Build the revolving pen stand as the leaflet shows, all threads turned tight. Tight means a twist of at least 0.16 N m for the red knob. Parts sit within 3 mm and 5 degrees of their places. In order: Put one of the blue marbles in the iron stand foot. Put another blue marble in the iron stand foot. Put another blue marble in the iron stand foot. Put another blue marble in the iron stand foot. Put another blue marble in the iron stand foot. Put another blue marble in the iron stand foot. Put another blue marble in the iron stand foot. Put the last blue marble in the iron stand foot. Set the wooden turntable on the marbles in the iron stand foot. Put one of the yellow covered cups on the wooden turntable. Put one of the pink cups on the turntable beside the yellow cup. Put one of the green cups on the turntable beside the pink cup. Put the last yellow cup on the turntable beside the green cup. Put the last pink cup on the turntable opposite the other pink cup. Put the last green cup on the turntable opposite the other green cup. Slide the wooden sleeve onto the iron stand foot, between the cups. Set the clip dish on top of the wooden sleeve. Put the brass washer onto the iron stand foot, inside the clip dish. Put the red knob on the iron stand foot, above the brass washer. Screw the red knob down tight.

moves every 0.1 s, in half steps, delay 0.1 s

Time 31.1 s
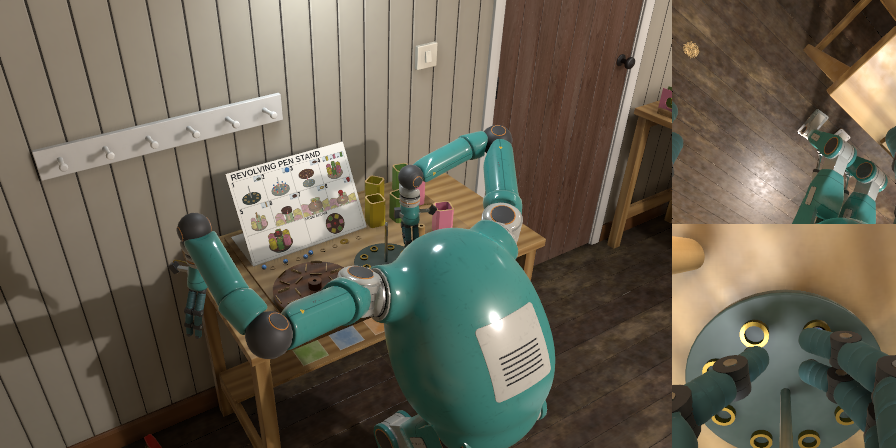C534 R549781656499600500513500401018t500481645i512518646m488517647e617711684 L419744537500600500534500594126t500575645i512426647m488426647e462715483

R439486595499572498500e460498505
R409488574501568497500
R396490548502550499500
R404492529503530501500
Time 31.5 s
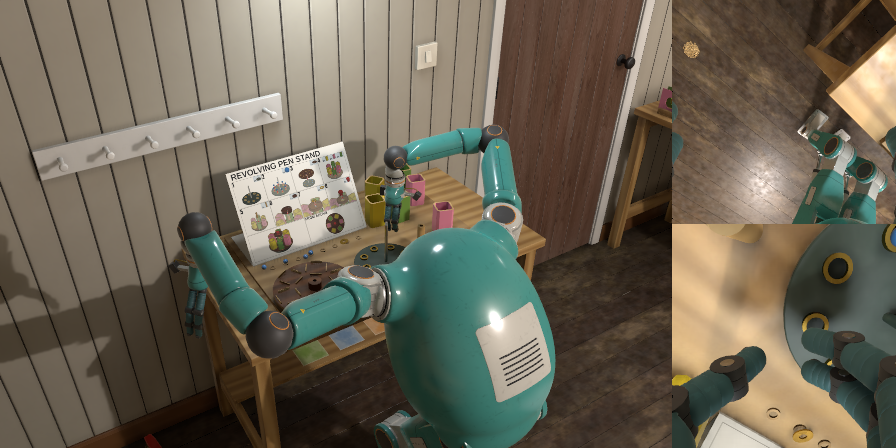C534 R537777676500600499463499407022t500480645i512519647m488519647e610711684 L419744537500600500534500594126t500575645i512426647m488426647e462715483

R441496512503514501500
R479498501
hold
hold
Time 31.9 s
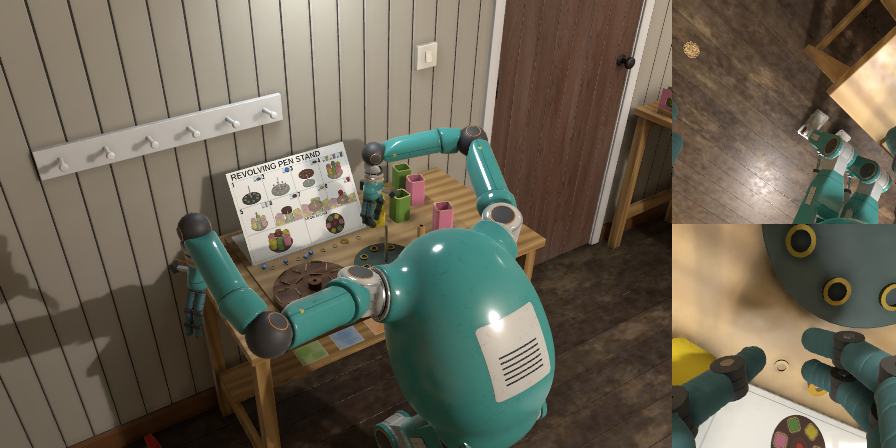C534 R524776680501600500450500413022t500480645i512519647m488519647e598711684 L419744537500600500534500594126t500575645i512426647m488426647e462715484

B500500501
B500504507
B500511519
B500518532
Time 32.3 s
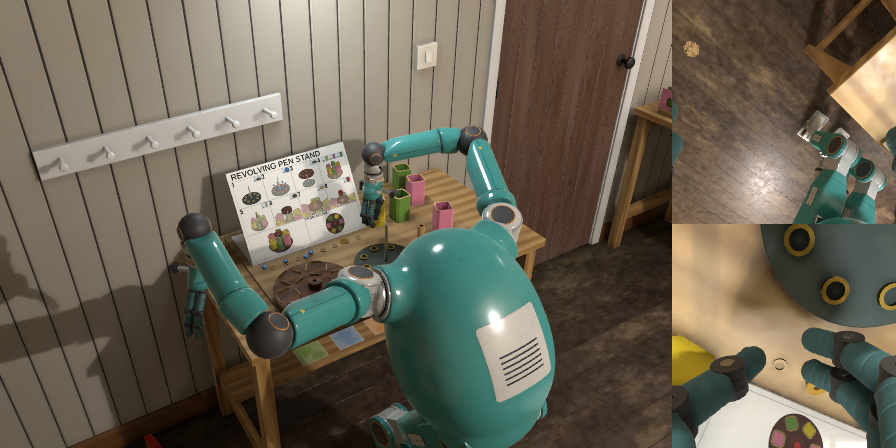C534 R523776680500600500451500413022t500480645i512519647m488519647e596711684 L419744536500600500533500594126t500575645i512426647m488426647e462715482

B499524544
B498529552
B498531558
B499532559
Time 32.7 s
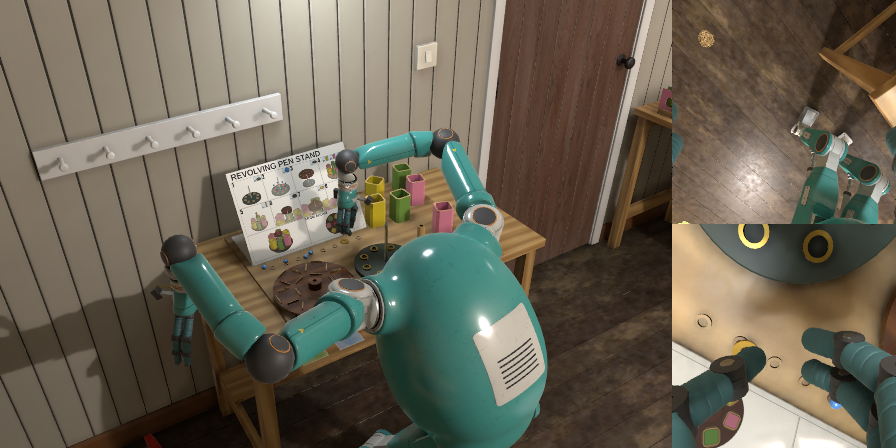C534 R499776667500600500462500407022t500480645i512519647m488519647e572711681 L415744512500600500521500598126t500575645i512426647m488426647e464715464

B499531557
B499528552
B499524544
B499518534
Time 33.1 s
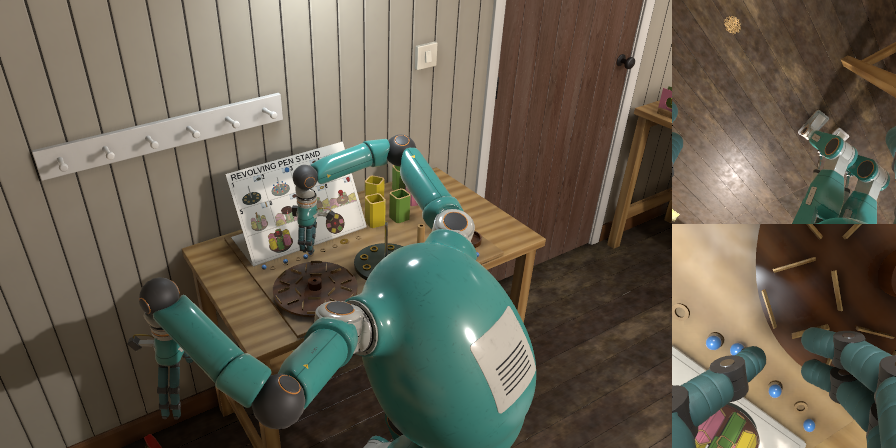C534 R470776645500600500479500402022t500480645i512519647m488519647e540711671 L414745477500600500504500600126t500575645i512426647m488426647e471715439

B499511521
B500504508
hold
hold
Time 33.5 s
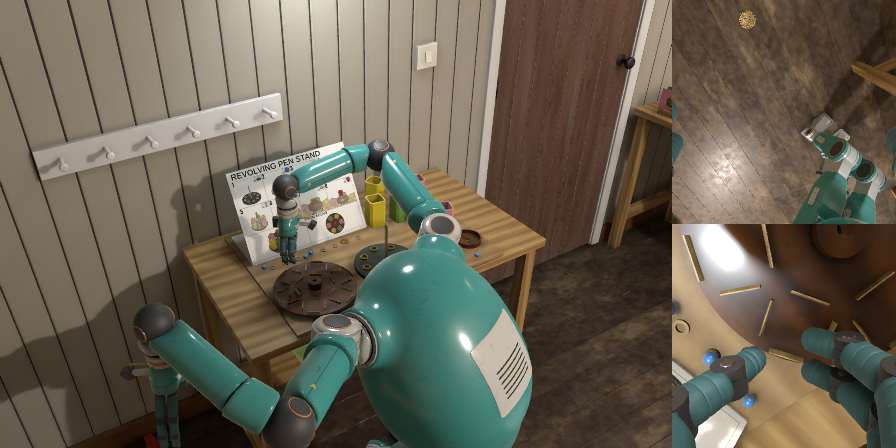C534 R460776634500600501486501401022t500480645i512519647m488519647e527711666 L415744463500600500497500600126t500575645i512426647m488426647e475715429

hold
hold
R482506510
R462512524500506500500
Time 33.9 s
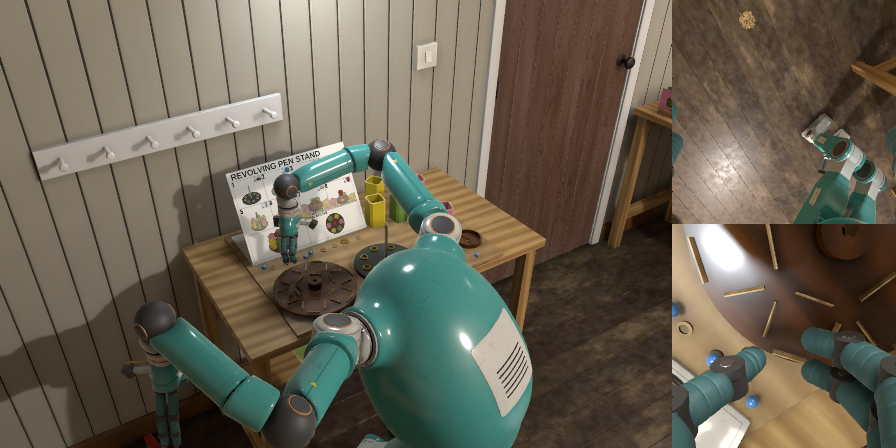C534 R460776635500600500486500401022t500480645i512519647m488519647e528711666 L415744463500600500497500600126t500575645i512426647m488426647e475715429

R442520535500530500500
R429524539500556500500
R424524543500564500500
R428520542498558501500
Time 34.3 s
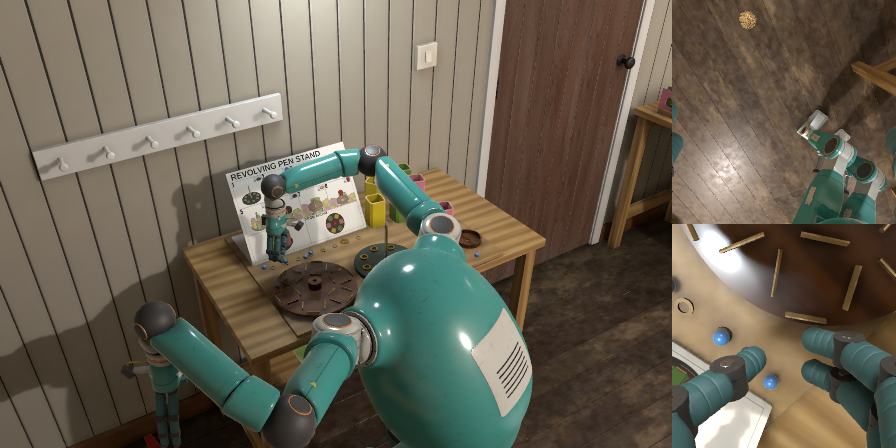C534 R448780642500600500464500407022t500480645i512519647m488519647e520715663 L415744463500600500497500600126t500575645i512426647m488426647e475715429

R445510531500536500500
R465502521
R482516510501502502500
R492532503
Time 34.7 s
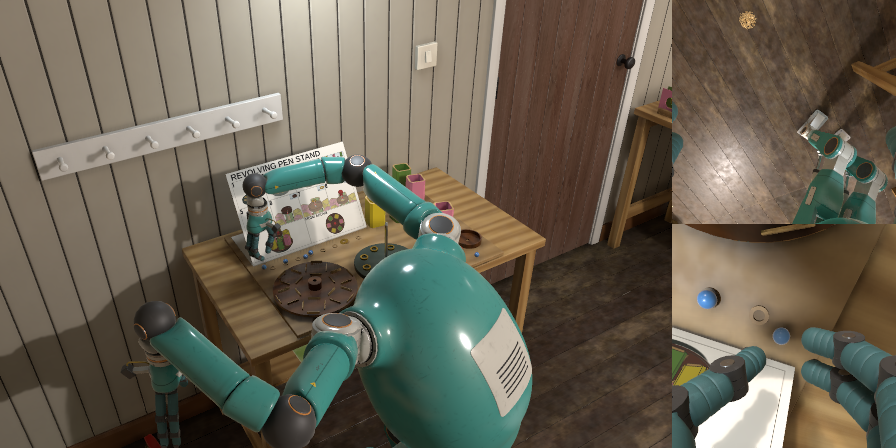C534 R436783649501600500440501420022t500480645i512519647m488519647e510719657 L415744463500600500497500600126t500575645i512426647m488426647e475715429

R498526501
R500508500
hold
hold
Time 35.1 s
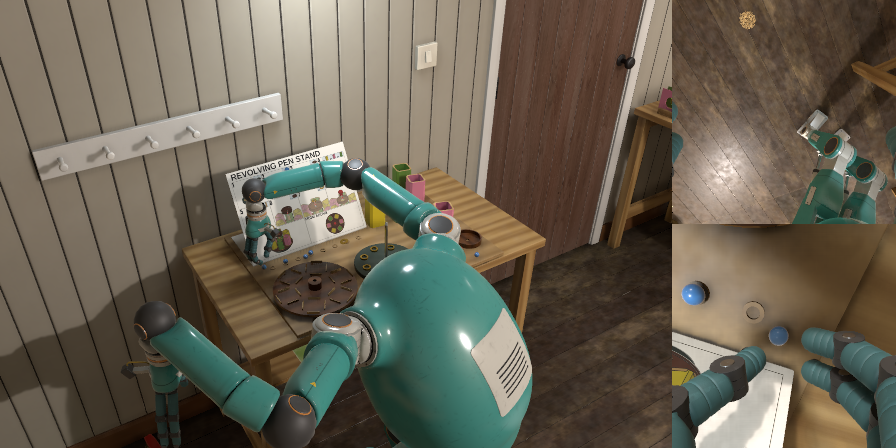C534 R435787649500600500440500420022t500480645i512519647m488519647e509721657 L415744463500600500497500600126t500575645i512426647m488426647e475715429

hold
hold
hold
R501500502
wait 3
R503520503
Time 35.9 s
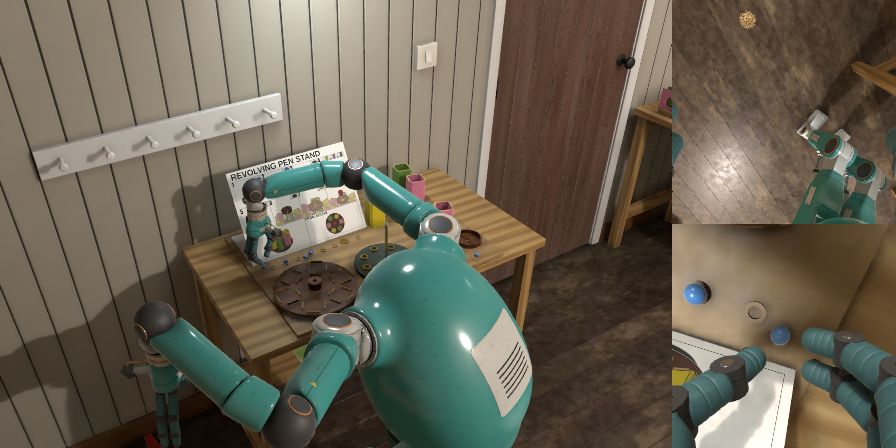C534 R436787650500600500440500420022t500480645i512519647m488519647e509721657 L415744463500600500497500600126t500575645i512426647m488426647e475715429

R506540506
R506540506
R501526504t500504500i500496500m500495500
R500518500t500505500i500495500m500494500
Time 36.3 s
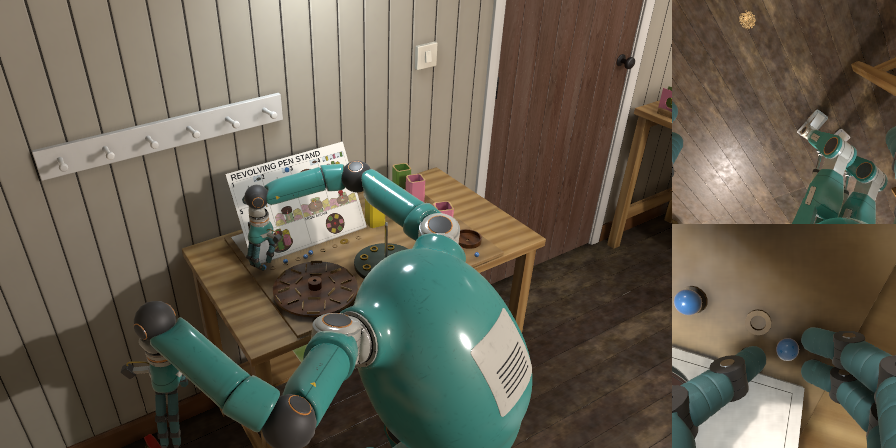C534 R437794651500600500440500420022t500480645i512519647m488519647e510724658 L415744464500600500497500600126t500575645i512426647m488426647e475715429

R499512498t500505500m500494500
Rt500505500i500495500m500494499
Rt500505500i500495500m500494499
Rt500505500i500495500m500494500
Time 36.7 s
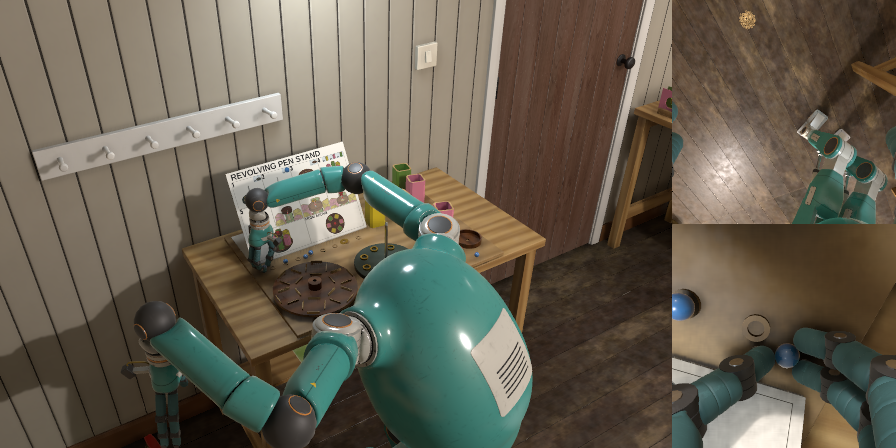C534 R437796650500600500440500420009t500486645i512514647m488512647e510725658 L415744463500600500497500600126t500575645i512426647m488426647e475715429

Rt500500499i500495500m500499500
Rt500503498i500498499m500498499
Rt500504498
hold
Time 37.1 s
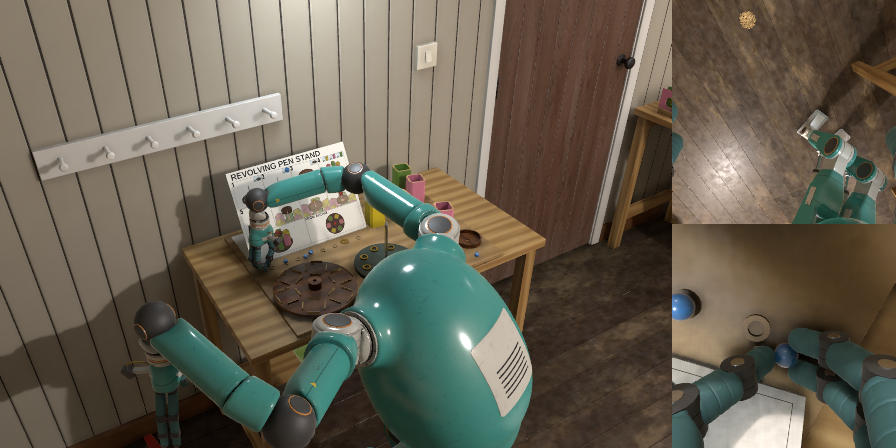C534 R437796650500600500440500420007t500486645i512511647m488510647e510725658 L415744463500600500497500600126t500575645i512426647m488426647e475715429

hold
R503480501i500498499
R511460501
R535452505500498500500
